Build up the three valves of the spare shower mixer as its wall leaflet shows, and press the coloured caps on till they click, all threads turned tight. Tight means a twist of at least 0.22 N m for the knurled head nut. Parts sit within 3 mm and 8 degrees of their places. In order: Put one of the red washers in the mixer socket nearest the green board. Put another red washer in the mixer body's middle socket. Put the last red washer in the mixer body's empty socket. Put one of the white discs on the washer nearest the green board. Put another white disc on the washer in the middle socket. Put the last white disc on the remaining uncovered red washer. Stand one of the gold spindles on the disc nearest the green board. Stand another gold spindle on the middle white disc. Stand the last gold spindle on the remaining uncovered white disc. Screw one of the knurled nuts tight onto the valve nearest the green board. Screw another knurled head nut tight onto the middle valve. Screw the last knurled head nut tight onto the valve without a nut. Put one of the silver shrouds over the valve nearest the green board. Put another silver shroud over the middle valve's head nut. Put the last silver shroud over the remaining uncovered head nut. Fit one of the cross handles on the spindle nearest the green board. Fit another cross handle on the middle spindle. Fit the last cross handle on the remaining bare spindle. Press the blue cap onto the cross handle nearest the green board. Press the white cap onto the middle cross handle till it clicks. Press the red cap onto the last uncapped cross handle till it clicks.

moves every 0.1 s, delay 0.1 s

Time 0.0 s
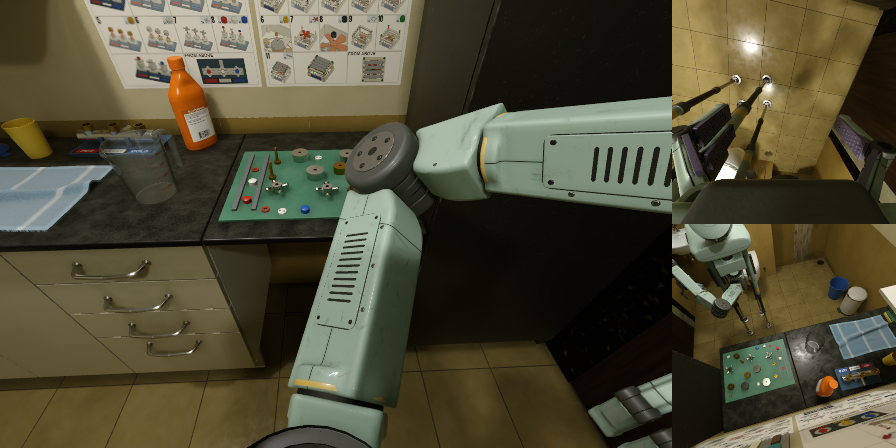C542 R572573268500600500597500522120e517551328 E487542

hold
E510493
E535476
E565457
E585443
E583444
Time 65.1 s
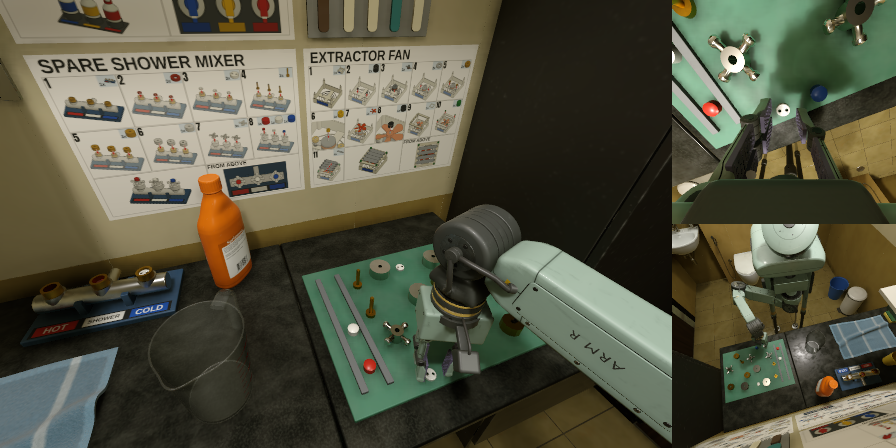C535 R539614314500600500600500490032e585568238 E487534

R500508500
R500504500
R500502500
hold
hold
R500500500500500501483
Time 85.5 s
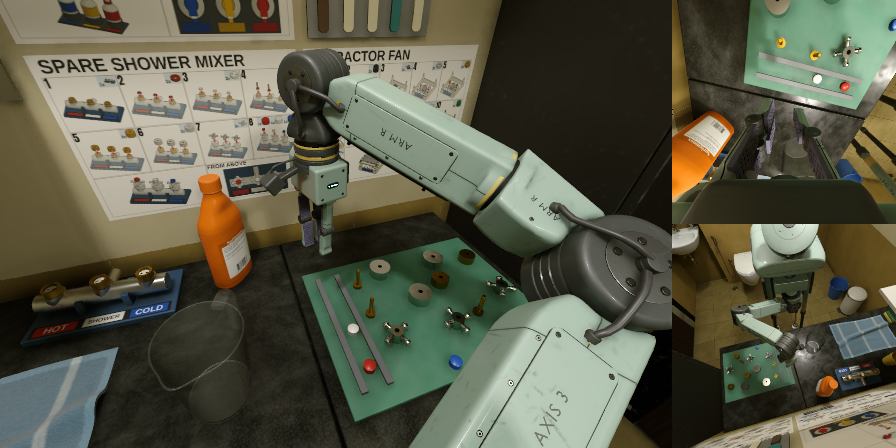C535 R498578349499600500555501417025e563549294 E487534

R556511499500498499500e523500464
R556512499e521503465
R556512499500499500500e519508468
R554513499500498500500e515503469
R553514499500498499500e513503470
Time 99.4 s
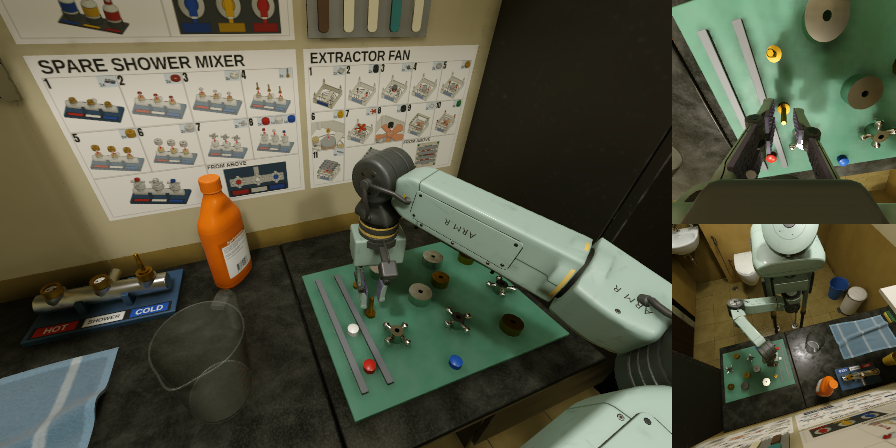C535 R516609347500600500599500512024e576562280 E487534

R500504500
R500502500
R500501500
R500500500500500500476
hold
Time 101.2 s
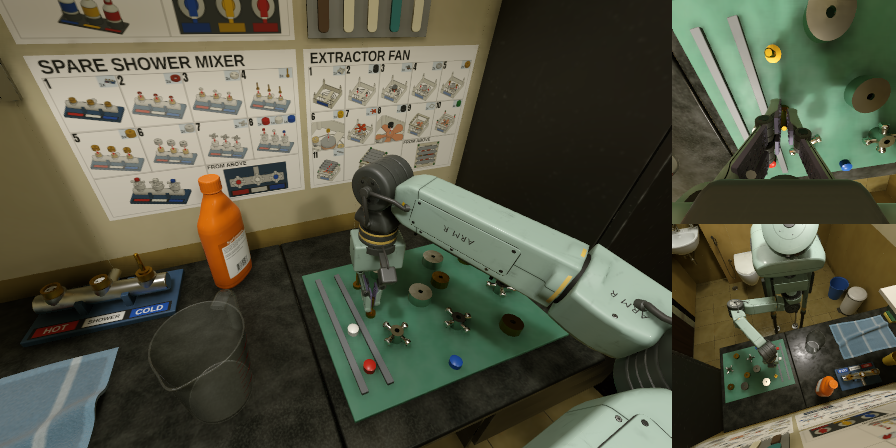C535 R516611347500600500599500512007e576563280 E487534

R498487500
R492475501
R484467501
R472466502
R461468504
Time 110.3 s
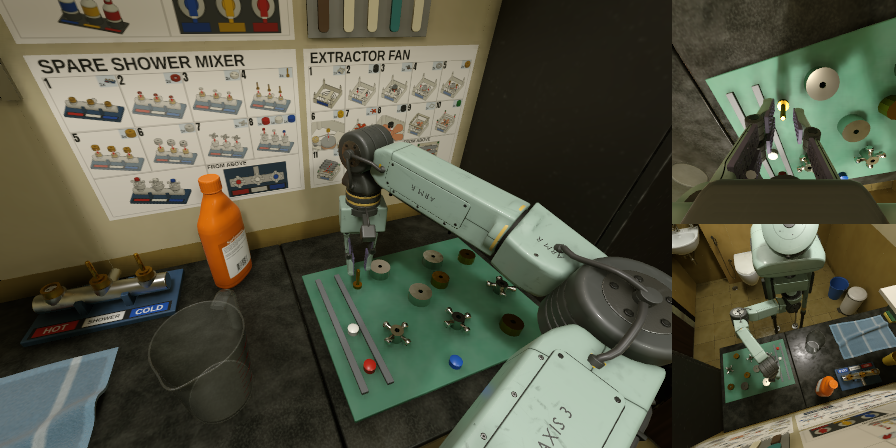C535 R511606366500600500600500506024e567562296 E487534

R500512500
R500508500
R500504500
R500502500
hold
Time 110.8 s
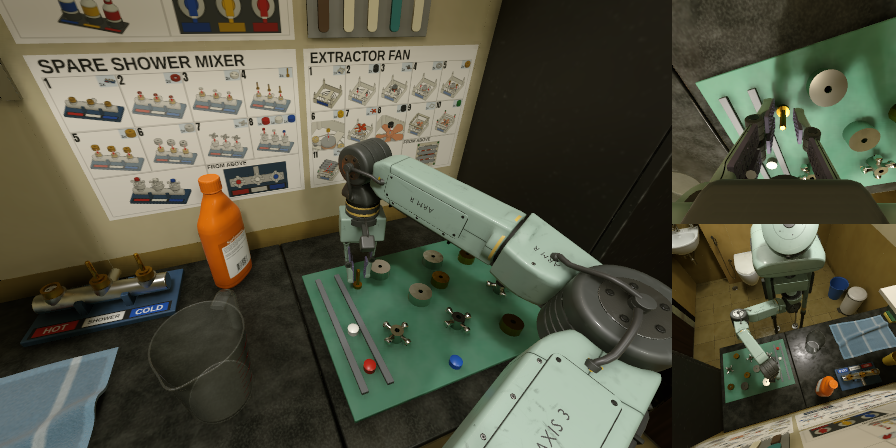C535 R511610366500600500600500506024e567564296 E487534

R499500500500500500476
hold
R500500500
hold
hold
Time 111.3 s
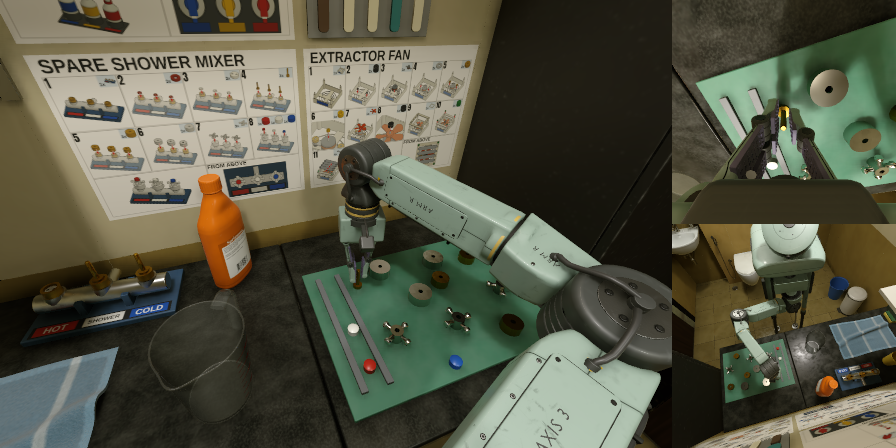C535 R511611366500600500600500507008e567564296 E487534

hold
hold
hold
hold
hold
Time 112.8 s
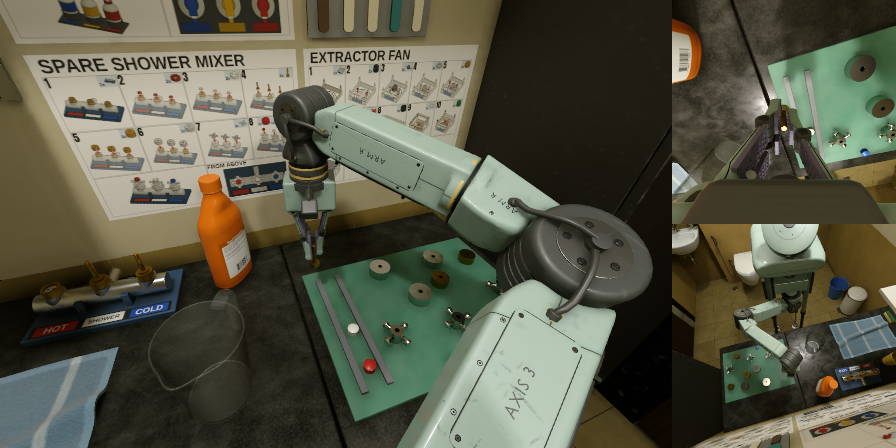C535 R486588359501600500600499507007e556551304 E487534

R449490487
R447491487
R447494487
R447497487500499501500
R448499487e463500520
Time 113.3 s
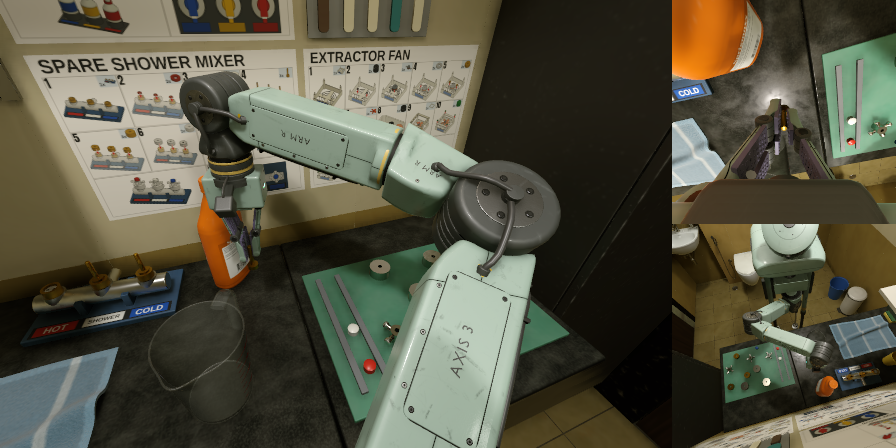C535 R458584352501600500600499508007e539543313 E487534

R447501487500499500500e461507522
R448505487500499500500
R448507487
R447508487500499501500
R447508489
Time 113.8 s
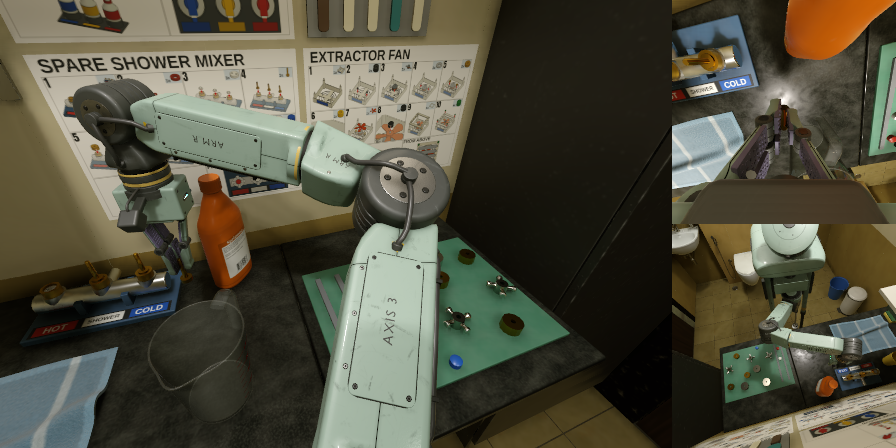C535 R426586344501600500599499510007e512544324 E487534

R448509491
R447508493501499501500
R446507495
R445505498
R446503503500499501500
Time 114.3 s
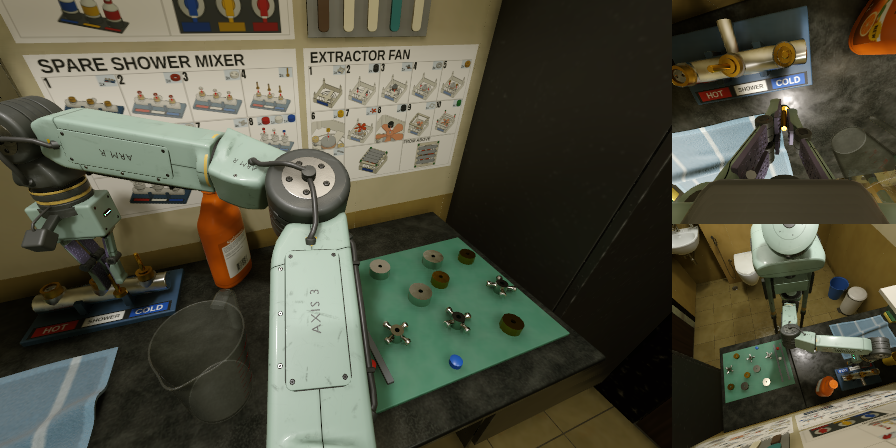C535 R400590340501600500599499511007e491545326 E487534

R447501507
R448499512501499501500
R450497515
R456498514501499501500
R463500512
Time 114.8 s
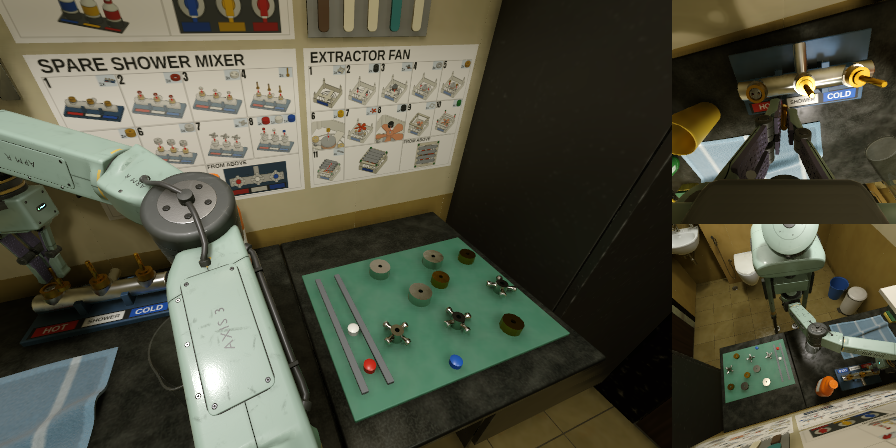C535 R370589345500600499599500513007e453551317 E487534

R476505509502499500500
R488507506
R496504504
R500501502
hold
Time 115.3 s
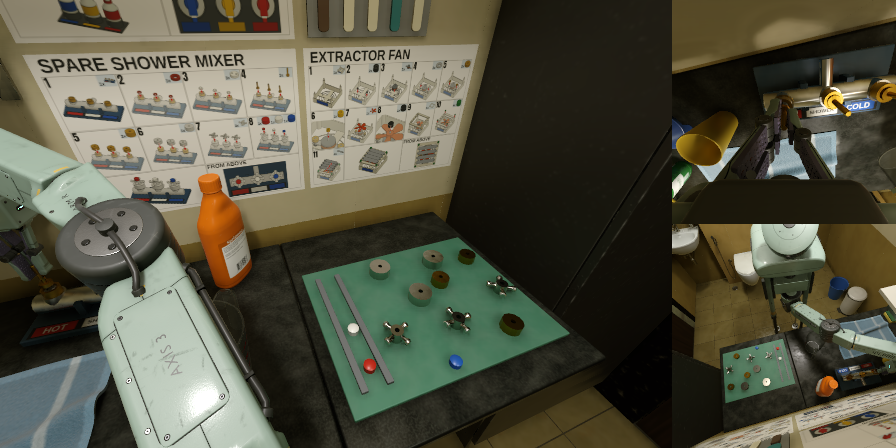C535 R363591348500600500599500514007e443554311 E487534

hold
hold
R500502501
R499505501
R499506500
R499505500
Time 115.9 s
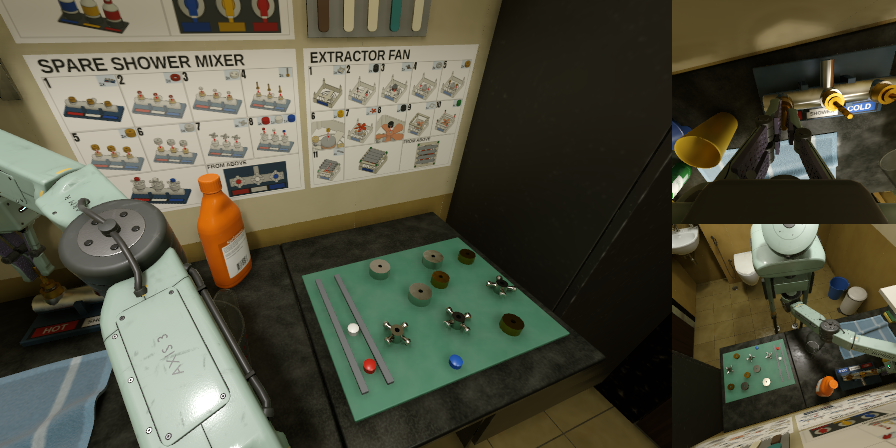C535 R363593348501600500599499514007e443554312 E487534

R500504500
R500504500
hold
R500501500
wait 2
R500501500500500500517
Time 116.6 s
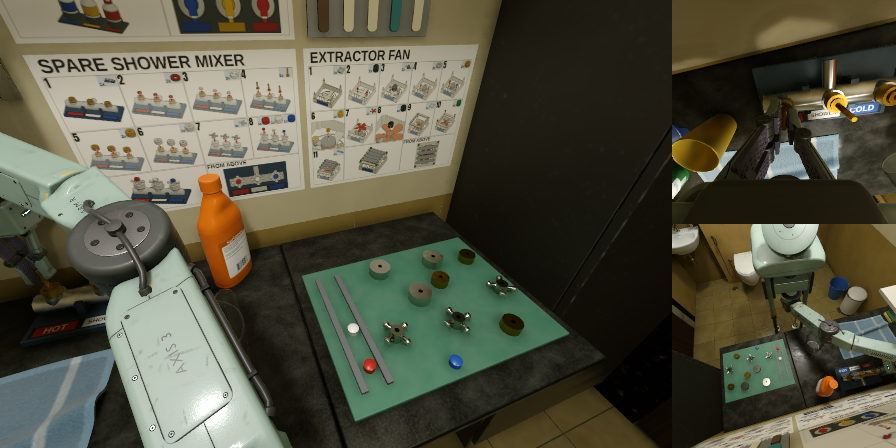C535 R363594348500600500599500514007e443555313 E487534

hold
hold
R500500500
R500500500
hold
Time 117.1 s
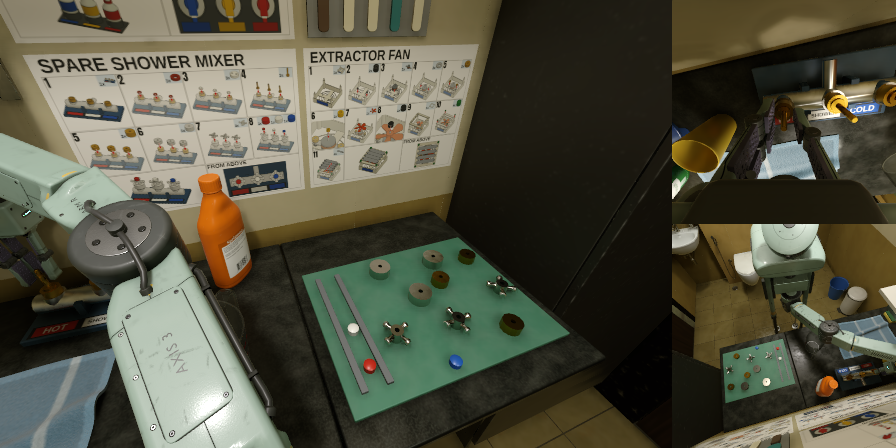C535 R363595348500600500599500514024e444555313 E487534

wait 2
R500494500
R501487500
R503480499
R508479499
R523485497
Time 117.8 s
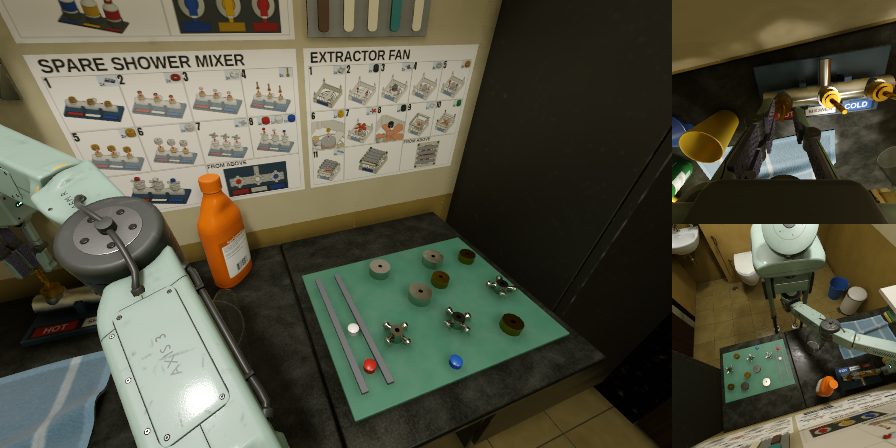C535 R365587348500600500599500514024e444552311 E487534

R537494495500500500527
R549500493
R553503491e568489523
R556505491
R555505492498501500500
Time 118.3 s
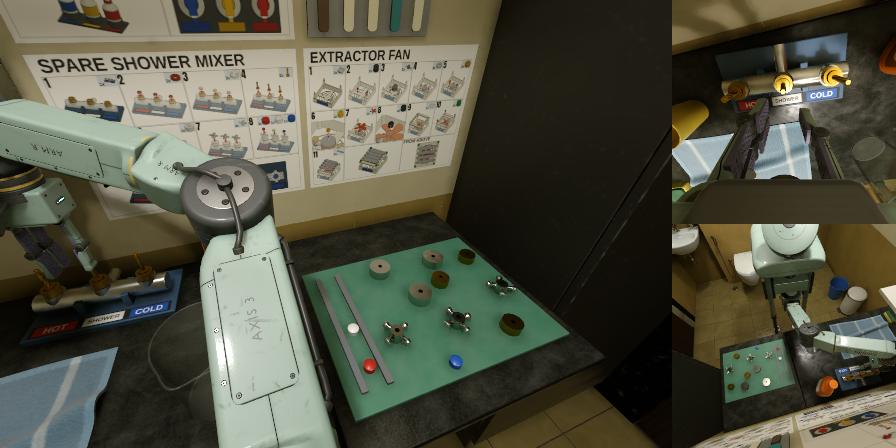C535 R389587344500600502599500514048e476546324 E487534

R557506494
R556505497
R556504500
R556503503
R556503506499501499500
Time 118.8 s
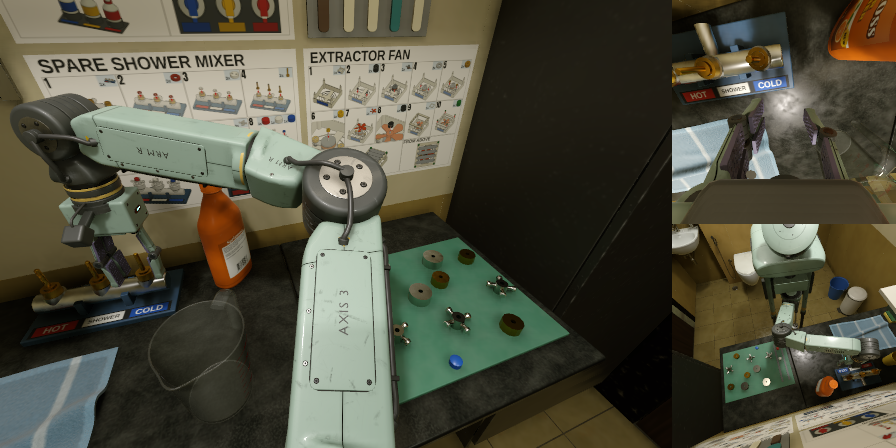C535 R419590343499600501599501513051e507545326 E487534

R555502507499502499500e548501490
R555501508499504499500e548501486
R556501510499506500500e547502484
R556501512499508500500
R554501512500508499500
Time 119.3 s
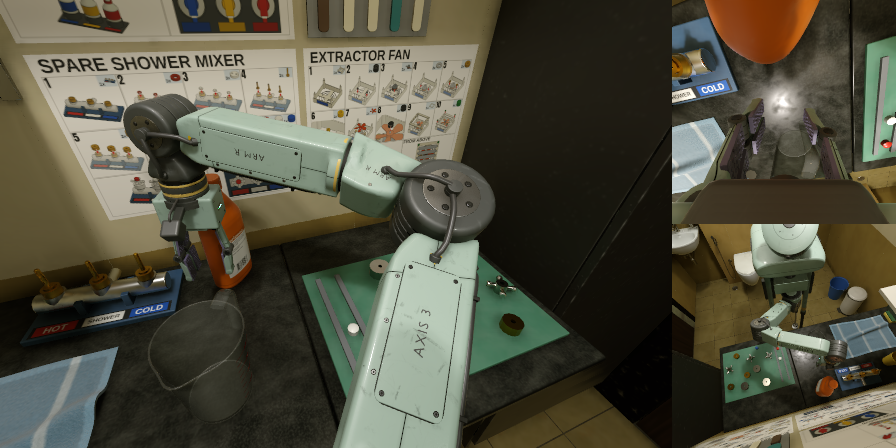C535 R446590348499600500600501506051e528546320 E487534

R555500513500508499500
R554499514500508499500
R554500515499508499500
R553500514499507499500
R553499515500508500500
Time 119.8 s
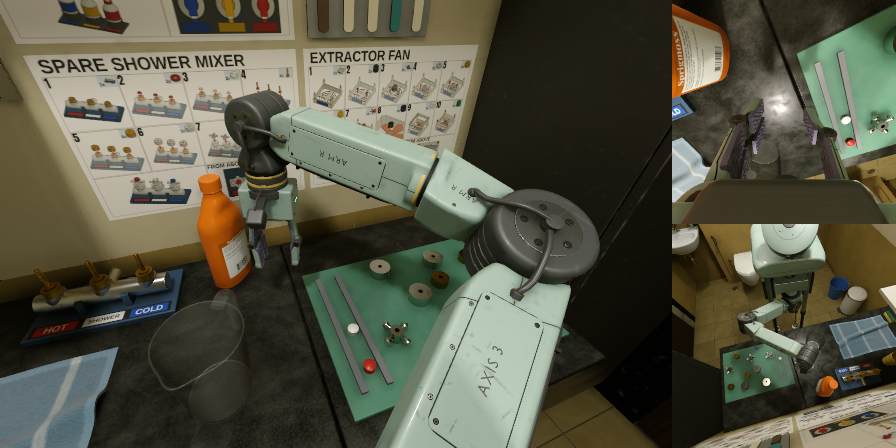C535 R478590356500600500599500490051e552550308 E487534

R552499516500508500500
R554500517500508499500e520503480
R553500517500508499500e517501481
R553500516500508499500
R552501516500507499500
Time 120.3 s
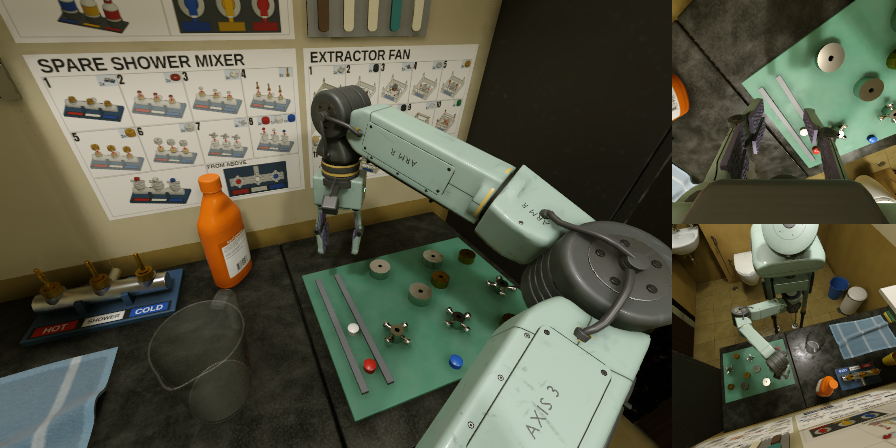C535 R506590365500600500597500475051e562553298 E487534

R553503516500507499500
R553503516501508500500
R552504516501508500500
R553505516500508499500
R553507516500510499500
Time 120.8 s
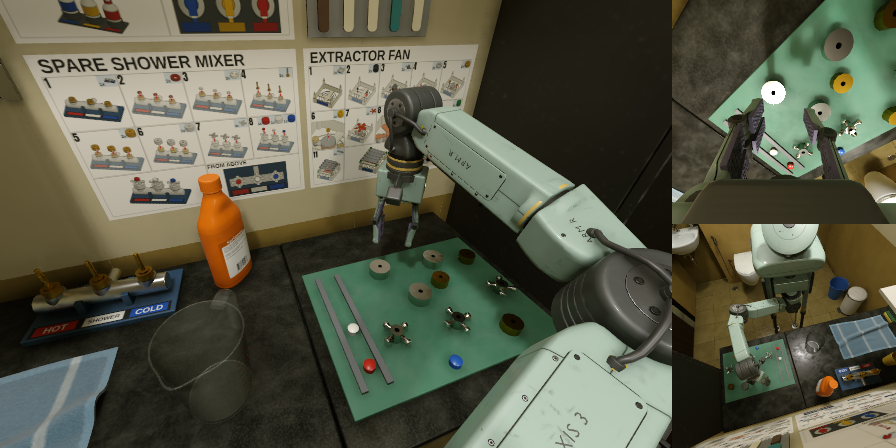C535 R535592374499600499592500461051e567556293 E487534

R551508516500512499500
R552510516501513499500
R551512515501513499500
R551516515501514499500
R550519515500514499500
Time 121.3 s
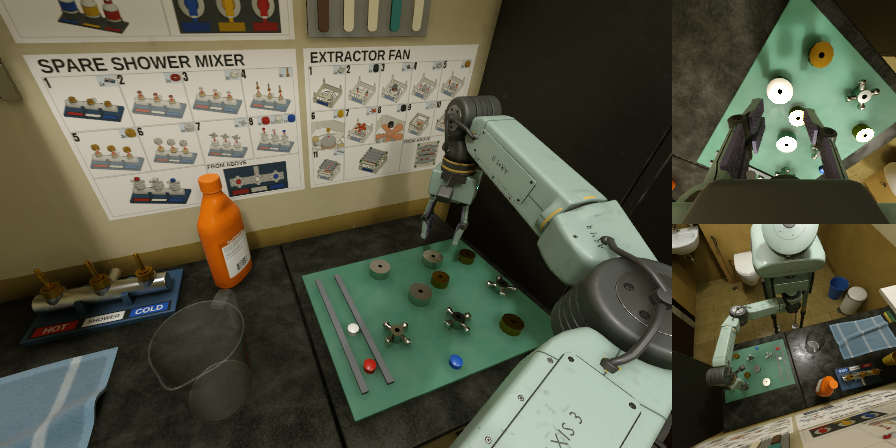C535 R563597382500600500581500441051e567560295 E487534

R544522514500512499500
R535522511501509499500
R523519507501506499500
R511515504
R503508503
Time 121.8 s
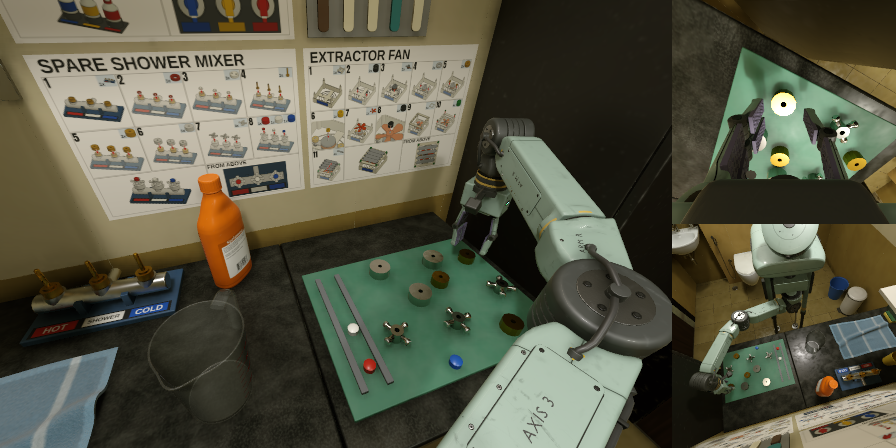C535 R579607386499600499571500430051e566564299 E487534

hold
hold
hold
hold
R500503500
R500507501
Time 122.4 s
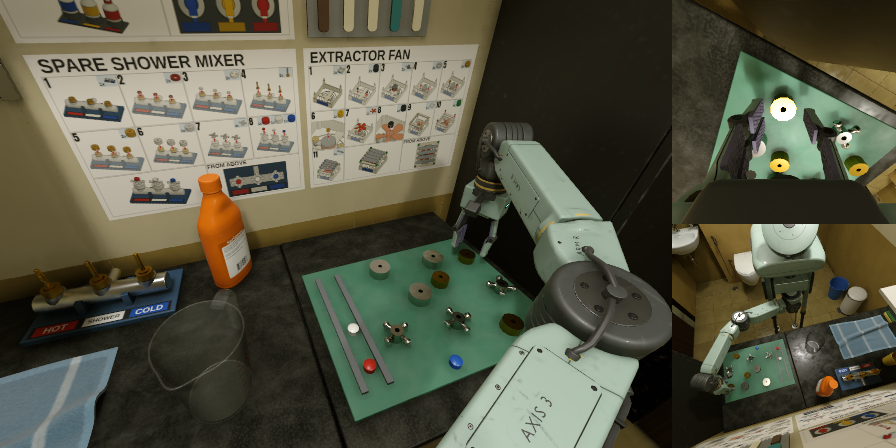C535 R579608387500600500571500430051e566565299 E487534

R500512501
R499515501
R500514500
R500509500
R500504500
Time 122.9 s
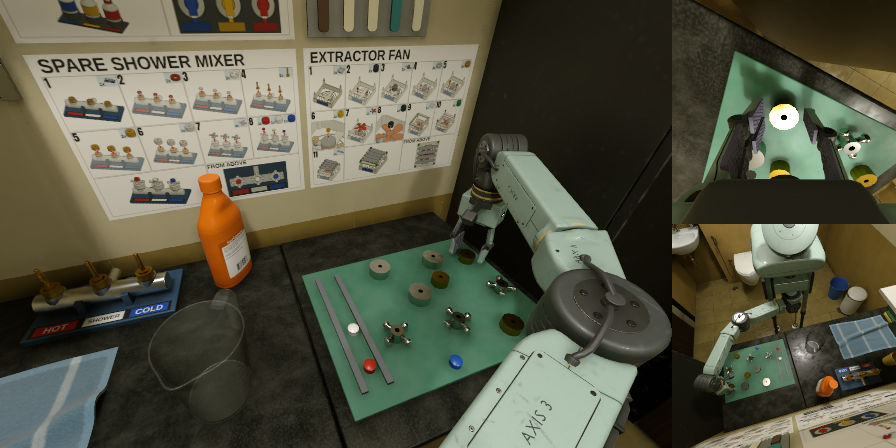C535 R579615387500600500571500430051e567568299 E487534

R499502500
hold
R500501500
R500500500500500500475
R500500500
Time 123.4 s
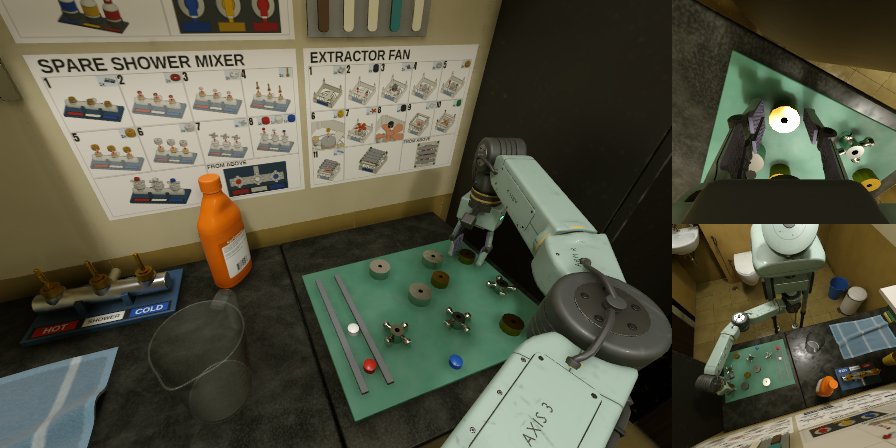C535 R579616387500600500571500430051e567569298 E487534

hold
hold
hold
hold
hold
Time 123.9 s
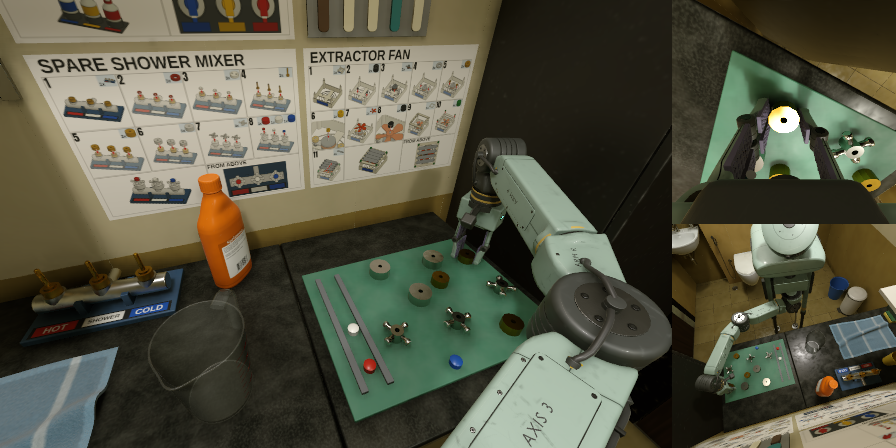C535 R579616387500600500571500430037e567569298 E487534

hold
hold
hold
R498494500
R494487499
R482480496
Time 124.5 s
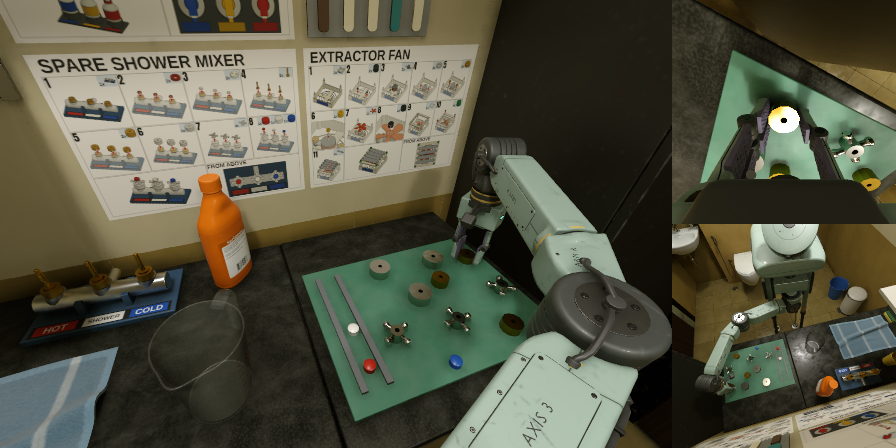C535 R579614387500600500571500430037e567567298 E487534

R470476493500499500500
R458477490500496500500
R452481488500493501500
R448484488499491501500
R447486488499491501500
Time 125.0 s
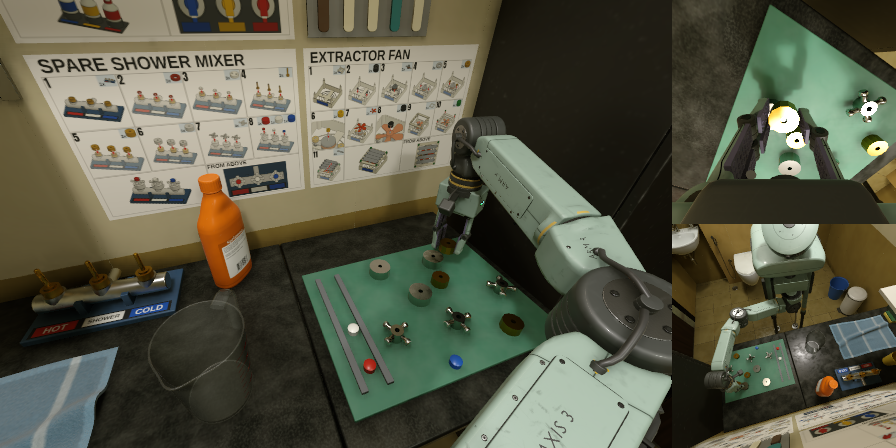C535 R559603382501600501576500435037e568562294 E487534

R447488488499491501500
R446488487500490501500
R447489486500490501500
R447489485499491500500
R447488485499491500500
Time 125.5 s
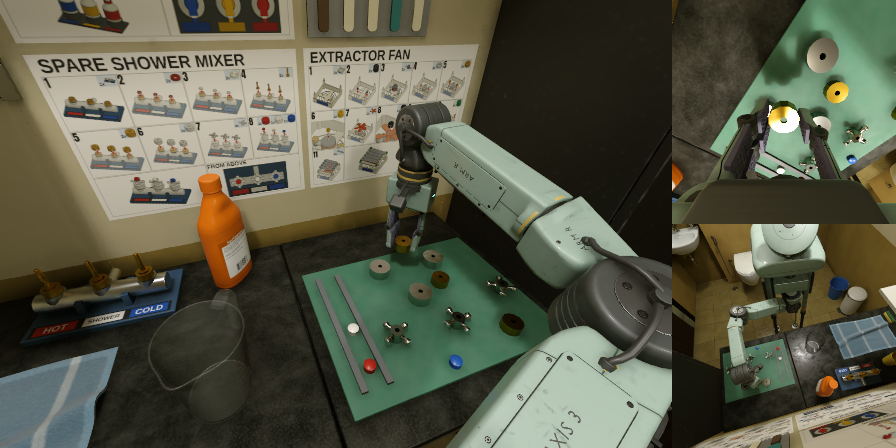C535 R530597375500600501586500449037e566558295 E487534

R446487485500491501500
R448488483500490501500
R449488482499488501500
R449487482499487501500
R448487481500487500500
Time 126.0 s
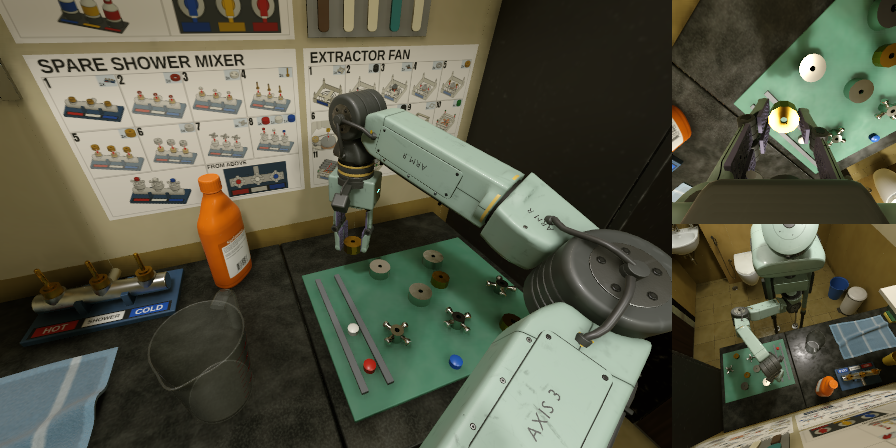C535 R505591367500600500594500465037e561554300 E487534

R449487480500487500500e481487513
R450487479499488501500
R450487480499488501500
R450488482500487500500
R447489484500487500500
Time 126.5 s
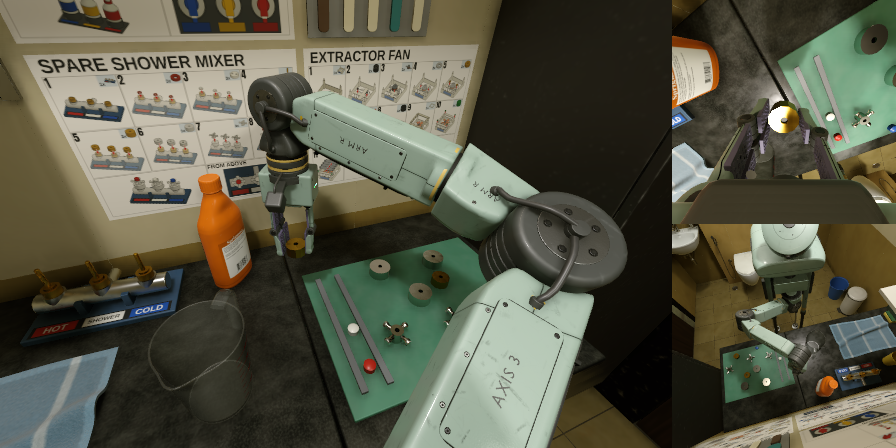C535 R478584356500600500599500487037e550548308 E487534

R447491487500488501500
R445493490500487501500
R446495494500486501500
R444497497500484500500
R446500501500483500500e453498517
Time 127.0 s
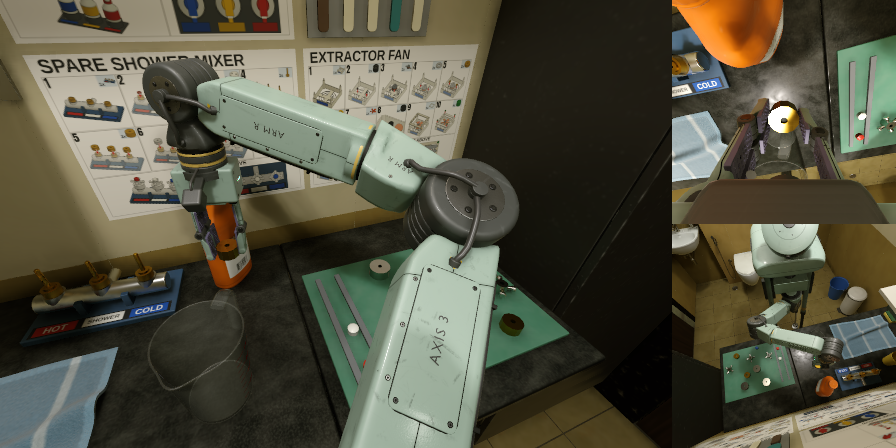C535 R446580349500600499599500515037e525544321 E487534

R444502506501481501500e450500515
R445504510501481501500
R447507513501481501500
R449508515501482501500
R453509515501484501500
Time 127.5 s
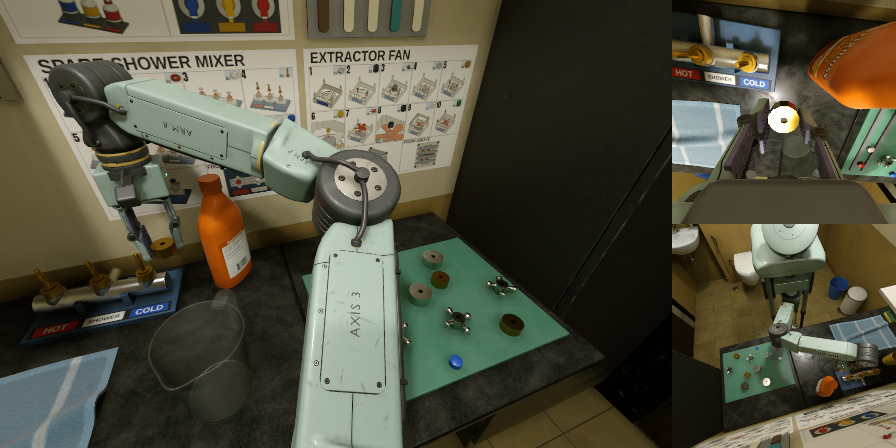C535 R419581352501600499589500545037e502546327 E487534

R462510514501488501500
R477511510501494501500
R489512506
R497512503
R499511501500500500500
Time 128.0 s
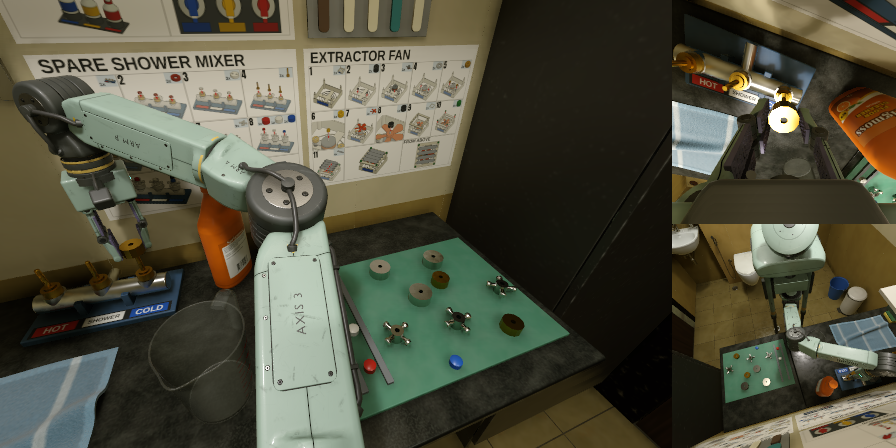C535 R402587357500600500580500560037e484550328 E487534

hold
hold
hold
R501500501
hold
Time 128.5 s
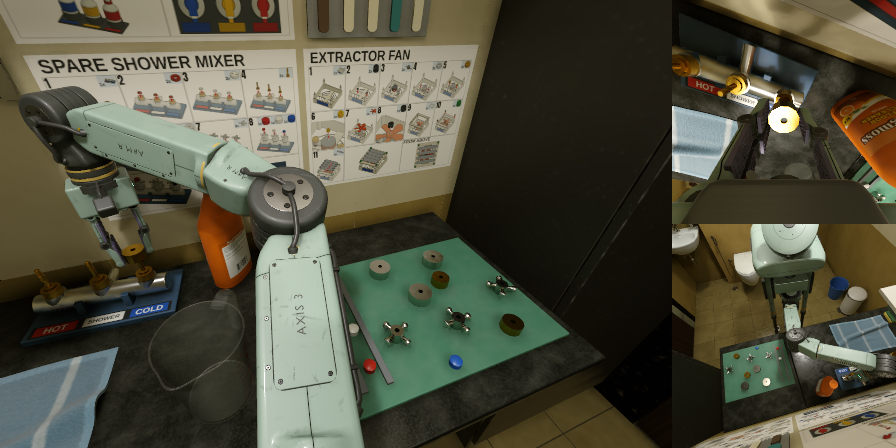C535 R402589358500600500580500560037e484552329 E487534

R500500500
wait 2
R500502500
R499505501
R499507501
R499508500
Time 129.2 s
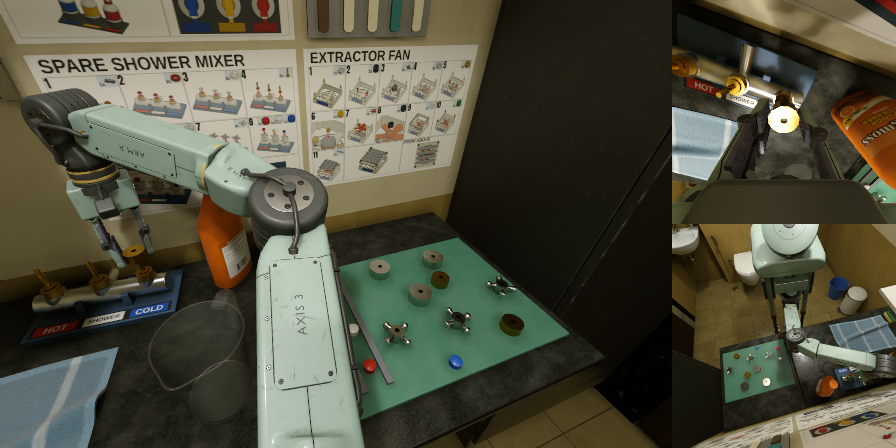C535 R402591358500600500580500560037e484553329 E487534

R500511500
R500514500
R500514500
R500512499
R500508500
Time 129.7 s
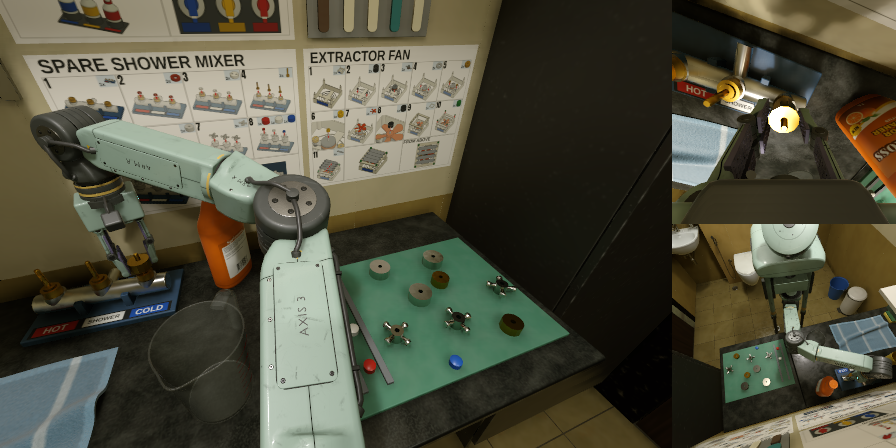C535 R401598358500600500580500560037e485556330 E487534

R500505500
R500502500
hold
hold
R500502500
R500504500500502500500
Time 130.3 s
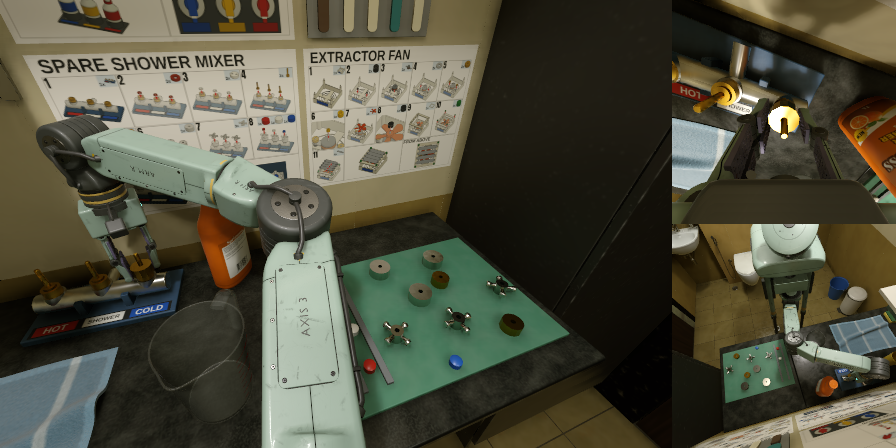C535 R401600358500600500580500560037e486557330 E487534

R500503500500515500500
R500502500500531500500
R500502500500543500500
R500502500500551500500
R499502500500553500500
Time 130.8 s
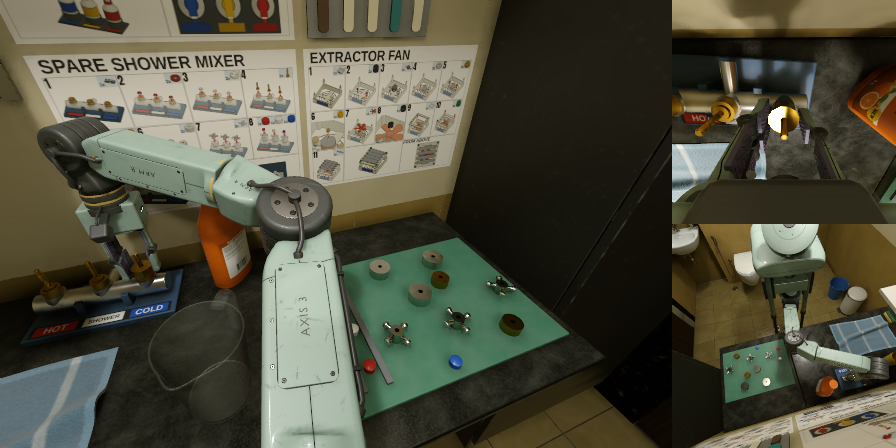C535 R402600358500600500597500525037e486556330 E487534

R499502500500555500500
R499502500500554500500
R499502500500554500500e500489496
R499502500500553500500
R498502500500554500500
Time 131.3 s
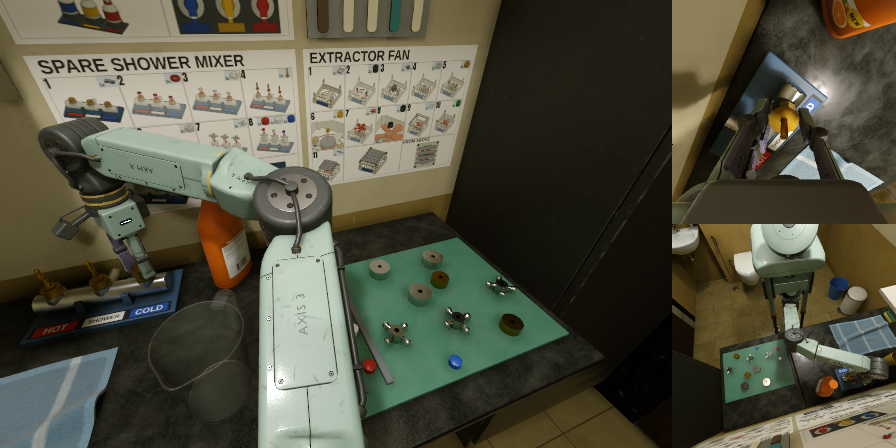C535 R402600358500600500567500426037e487550328 E487534

R498502500500554500500e498500500
R498502501500555500500
R498502501500554500500
R498502501500554500500e499503501
R498501501500554500500
